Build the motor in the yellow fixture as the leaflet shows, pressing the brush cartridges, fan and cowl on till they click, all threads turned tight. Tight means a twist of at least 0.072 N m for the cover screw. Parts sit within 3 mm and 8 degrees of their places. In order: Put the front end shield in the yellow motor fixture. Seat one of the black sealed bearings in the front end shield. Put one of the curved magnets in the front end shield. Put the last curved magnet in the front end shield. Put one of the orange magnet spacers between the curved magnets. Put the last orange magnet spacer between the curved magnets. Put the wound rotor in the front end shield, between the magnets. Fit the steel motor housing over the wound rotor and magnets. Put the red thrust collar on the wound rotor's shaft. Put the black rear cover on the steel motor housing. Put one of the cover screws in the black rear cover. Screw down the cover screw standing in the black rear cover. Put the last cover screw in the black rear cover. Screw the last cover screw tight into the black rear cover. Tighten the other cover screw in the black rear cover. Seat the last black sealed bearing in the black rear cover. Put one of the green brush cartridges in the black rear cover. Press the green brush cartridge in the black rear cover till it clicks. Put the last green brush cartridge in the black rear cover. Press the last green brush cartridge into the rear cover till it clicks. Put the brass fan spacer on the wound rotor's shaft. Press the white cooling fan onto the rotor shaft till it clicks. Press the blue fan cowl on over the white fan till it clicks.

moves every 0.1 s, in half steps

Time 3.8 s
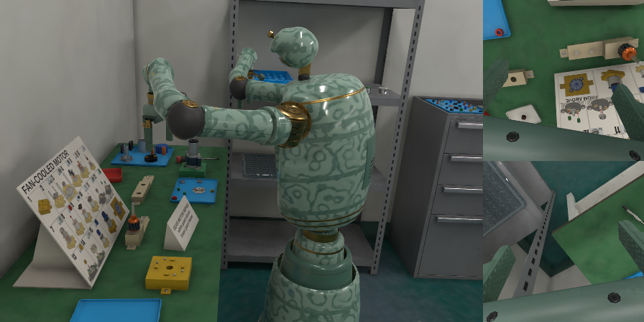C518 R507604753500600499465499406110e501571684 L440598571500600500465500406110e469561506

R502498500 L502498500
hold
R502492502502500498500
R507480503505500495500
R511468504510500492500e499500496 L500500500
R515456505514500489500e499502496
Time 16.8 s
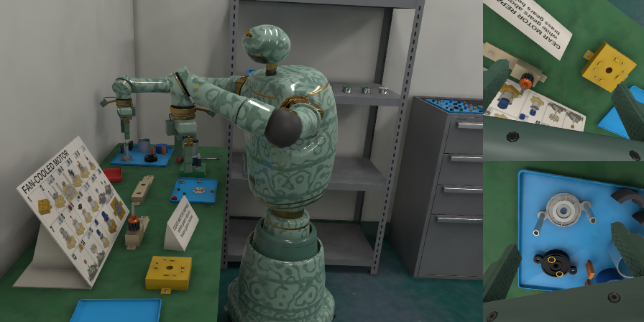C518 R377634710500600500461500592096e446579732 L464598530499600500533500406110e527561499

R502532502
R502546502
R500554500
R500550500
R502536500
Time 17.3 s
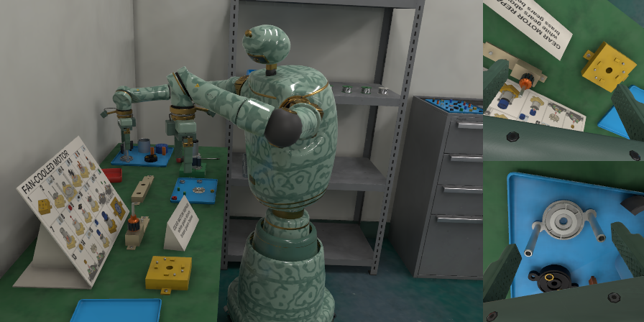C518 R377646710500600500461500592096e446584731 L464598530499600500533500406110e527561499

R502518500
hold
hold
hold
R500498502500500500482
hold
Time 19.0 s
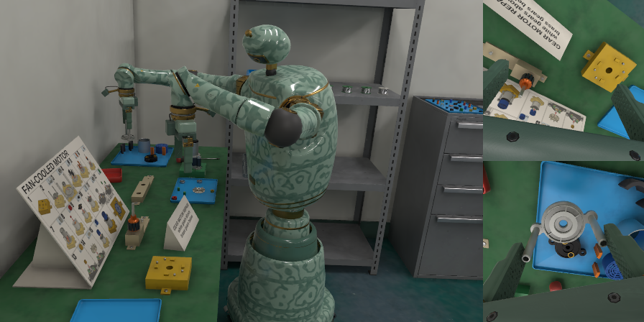C518 R383620701500600500460500591083e447574734 L464598530499600500533500406110e527561499

R569482399500494498500
R572492397500494498500
R572498397500492498500
R572500397500492500500
R572500397500494500500
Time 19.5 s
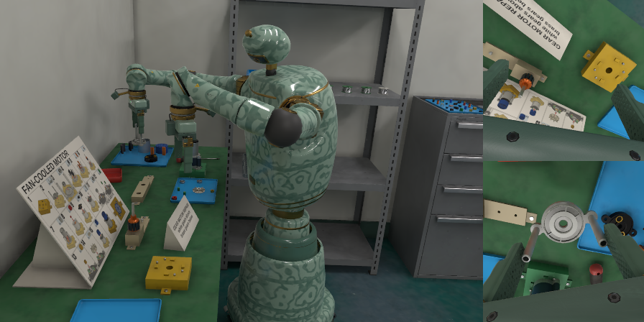C518 R399617678500600501454499589083e445574731 L464598530500600500533500406110e527561499

R571500399498494498500
R567500404498494498500
R557500420498494498500
R541500444
R524500470
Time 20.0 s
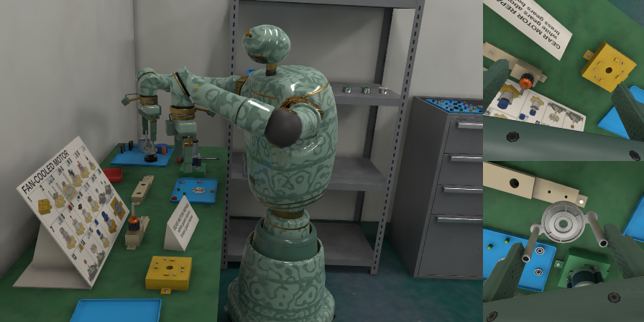C518 R415618653500600500450500587083e439576720 L464598530499600500533500406110e527561499

R510500488500498500500
hold
R502498500
hold
B500502501
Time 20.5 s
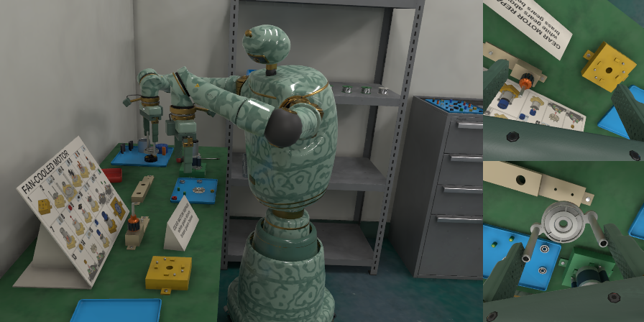C518 R417618651500600500449500586083e438577719 L464598530499600500533500406110e527561499

B500508502
B500516504
B500525507
B500533510
B500540512
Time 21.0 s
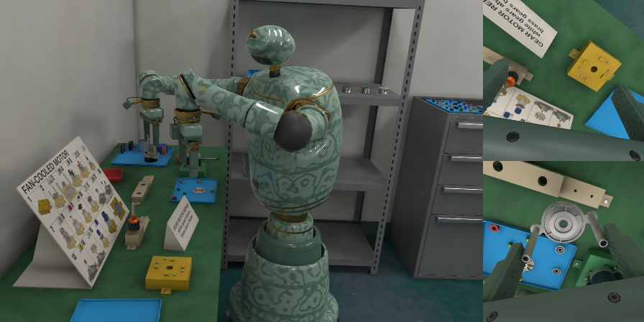C518 R420618640500600500447500585083e440577707 L469598519500600500535500406110e533561489

B500546513
B500552515
B499557516
B499561517
B499563518
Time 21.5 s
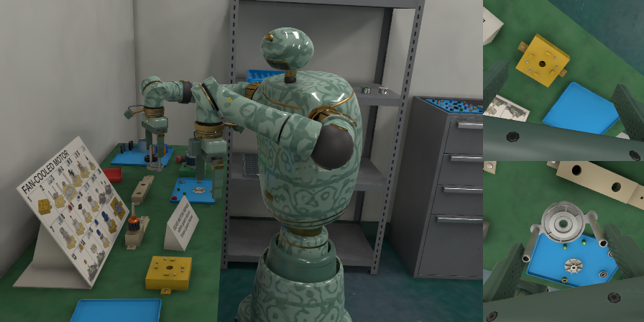C518 R430618606500600500443500582083e446577674 L486598488499600500541500409110e551561462

B500564518
B500565518
B500563518
B499560518
B499557517
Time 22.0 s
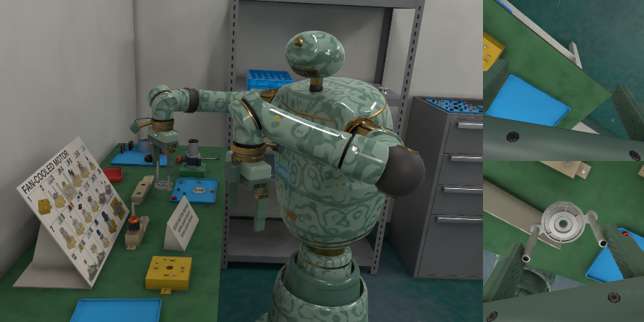C518 R444618566500600500437500578083e456577636 L508598453499600500547500412110e575561431

B499552515
B500547513
B500540511
B500533509
B500525507
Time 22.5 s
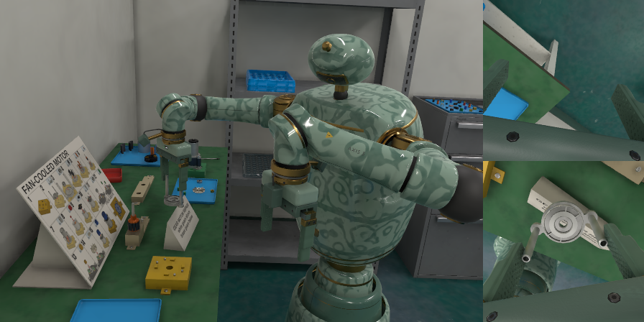C518 R456618539500600500434500575083e464577609 L525598429499600500551500414110e593561410

B500516505
B500507503
hold
hold
R503498483
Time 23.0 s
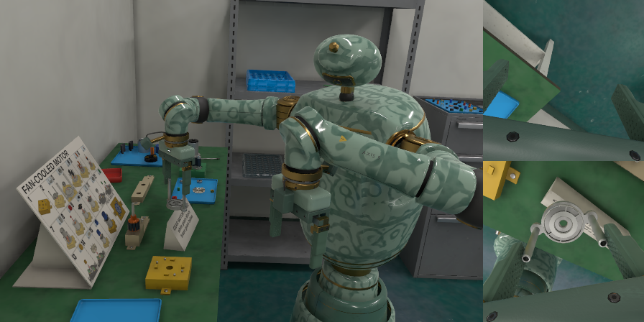C518 R458618534500600500433500574083e466577605 L528598425499600500551500414110e596561406

R503494456500498500500
R504492422500496500500
R504492395500496500500
R505496380498496502500
R505502378498494502500
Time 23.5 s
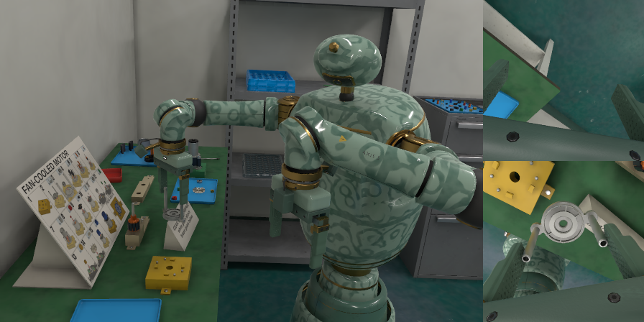C518 R459617516501600501431500573083e464575583 L528598425499600500551500414110e596561406

R504516387
R505532401498496500500
R505558436
R502576469
R500570492
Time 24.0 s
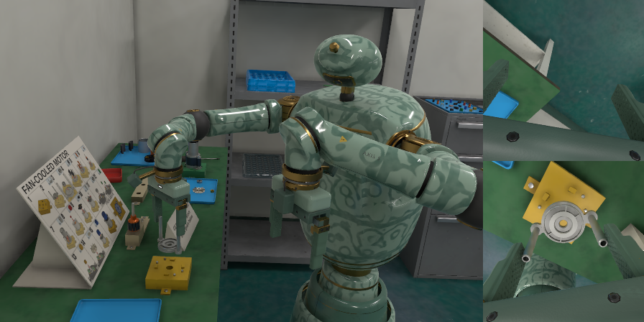C518 R460626492501600501429500570083e468580563 L529598424499600500551500414110e596561406

R500552500e505540503
R500526502
R502508502
hold
hold
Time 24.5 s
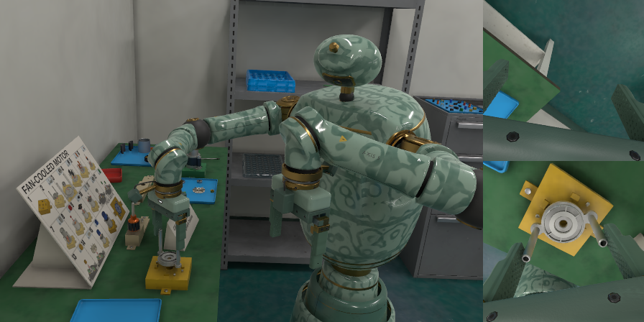C518 R460635491500600500429500570083e469585563 L529598425499600500551500414110e596561406

hold
R500504502
R500508502
R501510504
R503510503
R503510503500498502500
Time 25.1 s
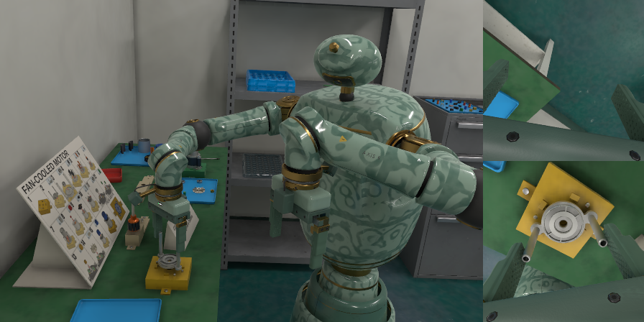C518 R460638492501600500429500570083e469587564 L529598425499600500551500414110e596561406

R500508502
R500508500
R500510500
R502508502
R502506502
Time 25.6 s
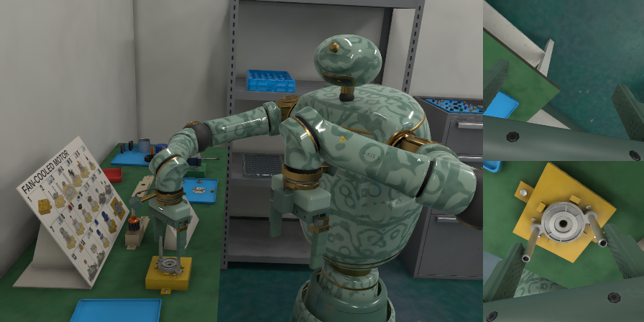C518 R460641492500600500428500570083e469588564 L528598425499600500551500414110e596561406

R500506502
R500504500
R500502500
R500502502500500500500
hold
hold
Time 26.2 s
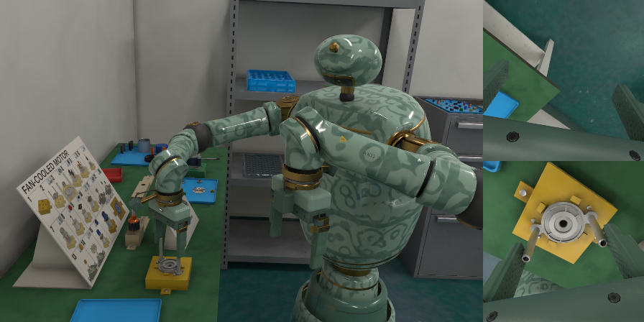C518 R460641492500600500428500570083e469589564 L529598425499600500551500414110e596561406

R500498500
hold
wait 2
R502498502500500500510
R502500502500500500508
hold
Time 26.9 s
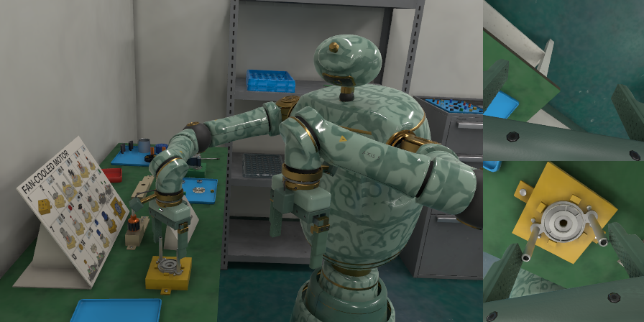C518 R460641492500600500428500570091e469589564 L529598425499600500551500414110e596561406

hold
R500496500
R500484500
R502470500
R502456500
R502444502
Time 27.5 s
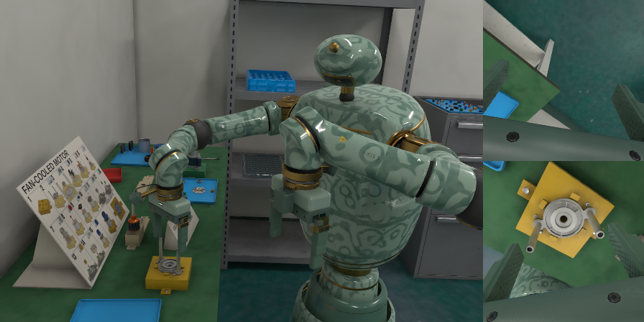C518 R460636492500600500428500570091e469585563 L529598425499600500551500414110e596561406

R501422504
R499404513500498500493
R494410548500492500500
R489432590500484500486
R484458618500478500500
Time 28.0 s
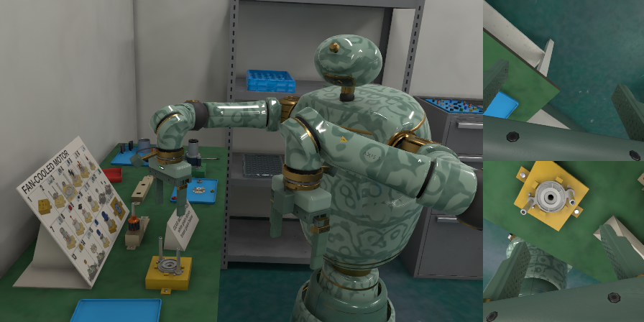C518 R459615502499600500424500565075e465572573 L529598424499600500551500414110e596561406

R484478628502476498492e489492621
R487492630502476498500
R485498630502474500492
R485500632502474500500
R485502632502476498492
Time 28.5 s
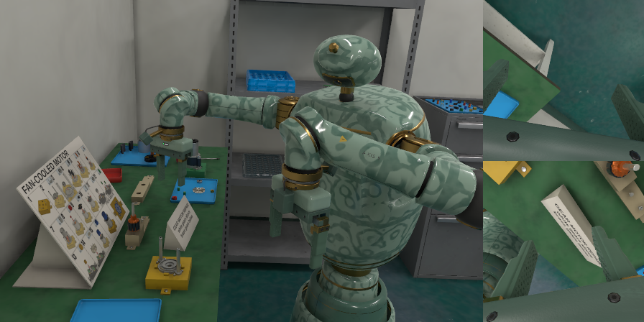C518 R455612535499600499412500547059e466571606 L529598425499600500551500414110e596561406

R485502632502476498500
R485502632502476500491
R485500632502476500500
R485500630502474500493
R484500626502476500500
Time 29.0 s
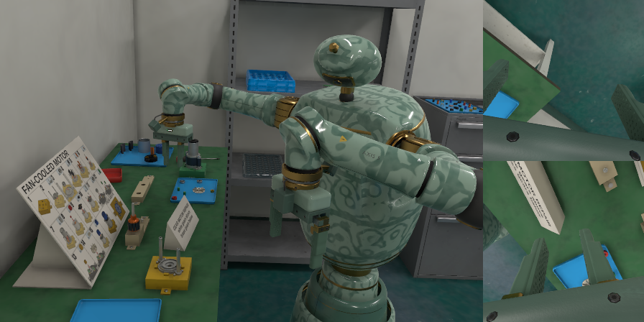C518 R451612569500600499403500526035e480570635 L529598425499600500551500414110e596561406

R486500617502478500497
R490502588500484500500
R494502557500490500500
R496500528502494500500
hold
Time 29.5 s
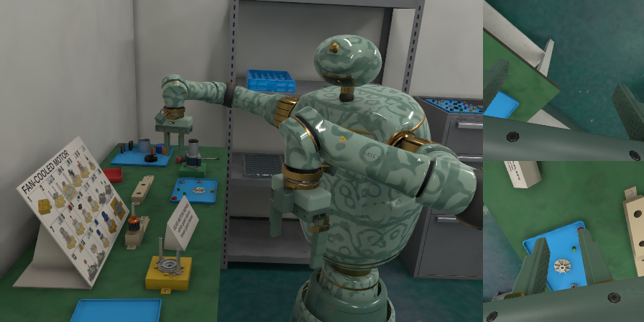C518 R449612589500600499401500513032e491571646 L529598425499600500551500414110e596561406

R500500502
hold
hold
hold
B500502495
B501508481
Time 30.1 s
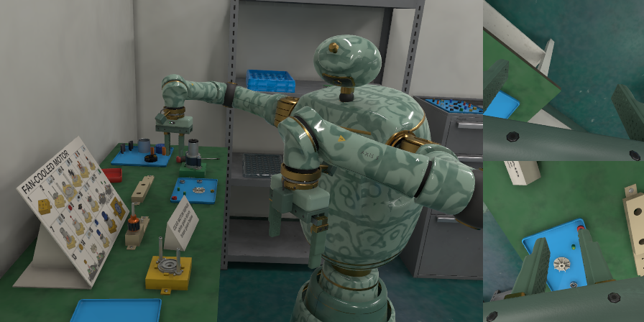C518 R449613591500600500401500514032e492571647 L527598425499600500551500414110e596561406

B502515463
B503519450
B503520449
B502516459
B501509476
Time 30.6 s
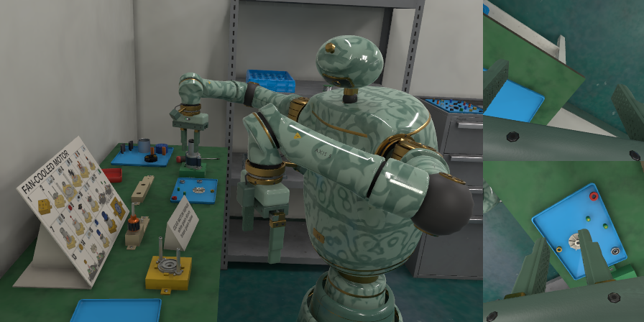C518 R461612604500600500404500529032e511571653 L512598428500600500536500407110e577561399

hold
hold
hold
hold
R501504516500498500500
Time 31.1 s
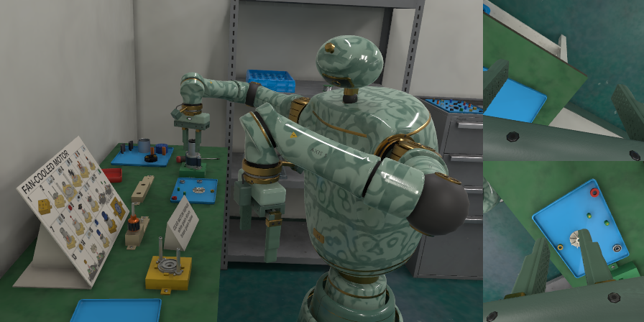C518 R461613605500600500404500530032e513571654 L512598429499600500536500407110e575561399

R504514536500494500500
R504526569500486500500
R506536595500482500500
R507544609500480500500
R508548613500478500500
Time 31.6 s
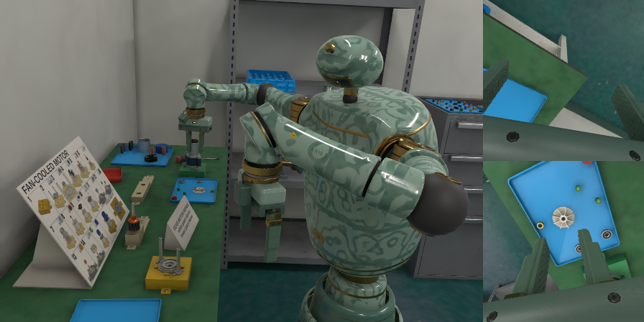C518 R462622627500600500401500516032e525573659 L512598429499600500536500407110e575561399

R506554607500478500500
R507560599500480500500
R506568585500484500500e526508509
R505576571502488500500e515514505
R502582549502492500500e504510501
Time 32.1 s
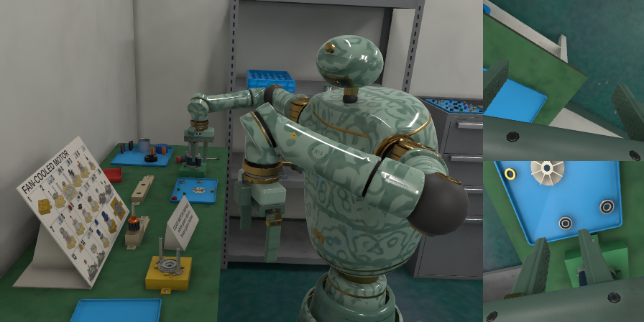C518 R464640650500600500400501501032e534574662 L512598429499600500536500407110e575561399

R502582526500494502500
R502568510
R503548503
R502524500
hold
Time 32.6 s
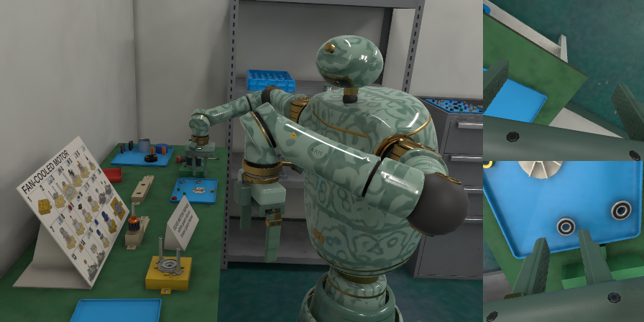C518 R464653652500600500400500498032e532575662 L512598429499600500536500407110e575561399

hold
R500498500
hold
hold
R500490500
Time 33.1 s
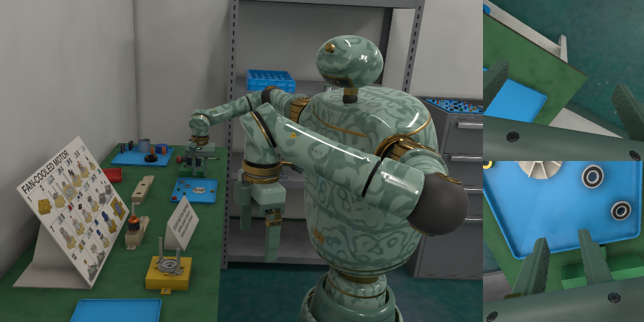C518 R464653652500600500400500499032e532575662 L512598429499600500536500407110e575561399

R500478500
R491466488
R477458468
R466476454502500498500
R461510449
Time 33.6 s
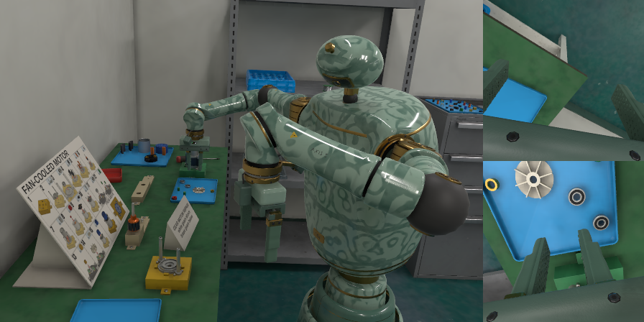C518 R459646645500600500400500499032e528574661 L512598429499600500536500407110e575561399

R469532460
R486534481
R499522496
R502510502
hold
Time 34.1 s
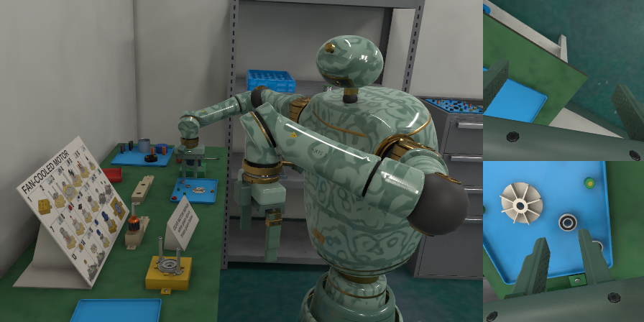C518 R455653641501600500400501499032e522575658 L512598429499600500536500407110e575561399

hold
R500500498
R495512495
R492528490
R492536490
R497534495
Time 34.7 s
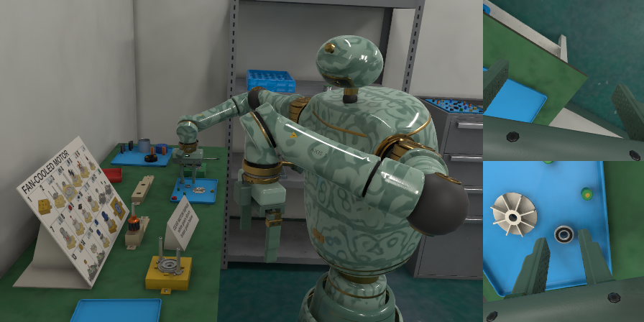C518 R454658640501600500400501499032e518576657 L512598429499600500536500407110e575561399

R499520496498500502500
R500506500
hold
hold
hold
R500498500500500500480
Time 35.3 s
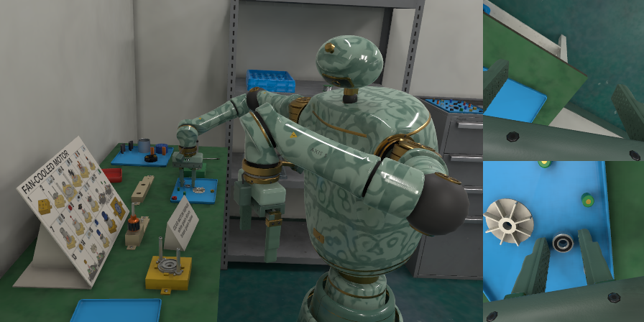C518 R454660639500600500400500499032e518576656 L512598429499600500536500407110e575561399

hold
hold
hold
R502496500
R502482500
R500460500
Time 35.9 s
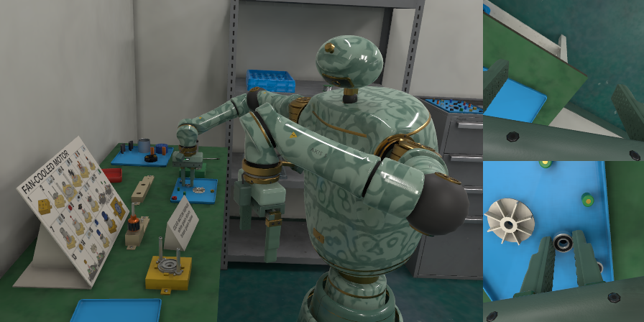C518 R454659639500600500400500499021e518576656 L512598429499600500536500407110e575561399

R500428500
R502404498
R502386491
R501382475
R503402436
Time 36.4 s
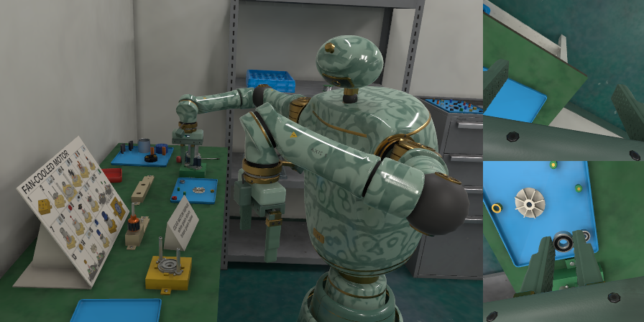C518 R454634637499600500400499499021e523574659 L512598429499600500536500407110e575561399

R505432399
R506460376
R507480370
R509492367e435492463
R509498367e431486453
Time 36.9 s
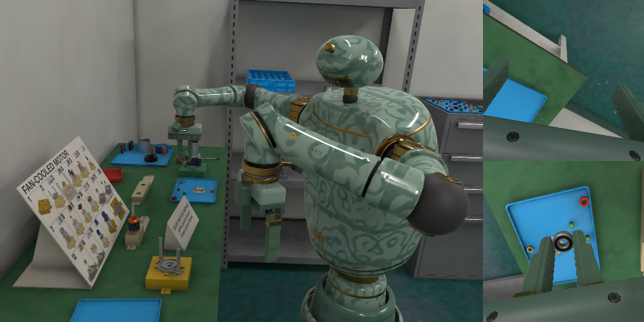C518 R455624606500600500400500499021e510572652 L512598429499600500536500407110e575561399

R507498368
R508500365
R508500365
R509500367
R509500367
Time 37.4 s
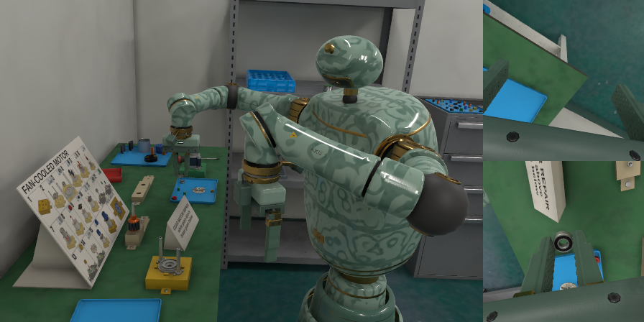C518 R457624574500600500400500499021e491570634 L512598429499600500536500407110e575561399

R509500367
R508500365
R506500366
R506500366
R508500365
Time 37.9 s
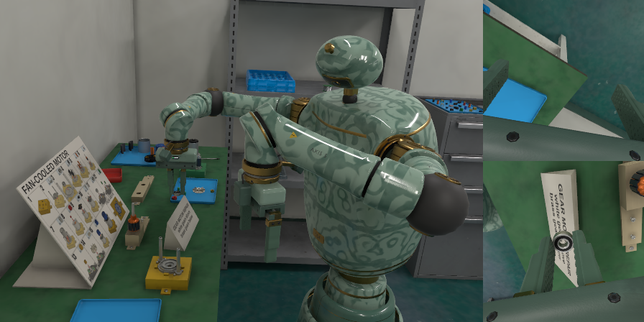C518 R458624536501600500400501499021e477571605 L512598429499600500536500407110e575561399

R509500367
R507502370498500502500
R506508376
R506516384
R505530399
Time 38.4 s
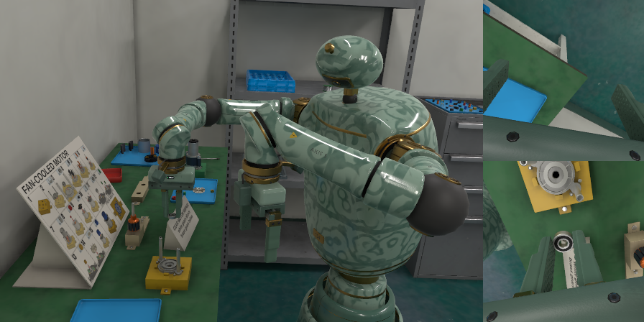C518 R460625503500600500400500499021e476571573 L512598429499600500536500407110e575561399

R503548420
R503570454
R501582484
R498572500
R498552502
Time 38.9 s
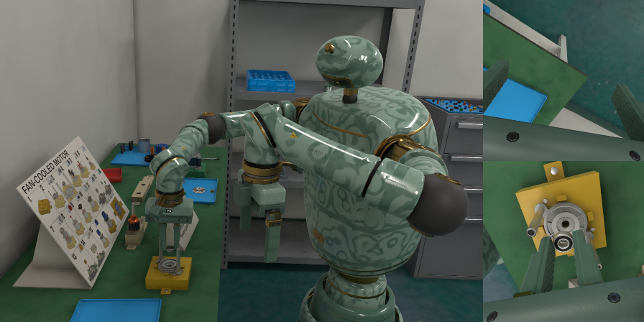C518 R460642491500600500400500499021e479581561 L512598429499600500536500407110e575561399

R500528500
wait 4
R500498502
hold
R500498502
hold
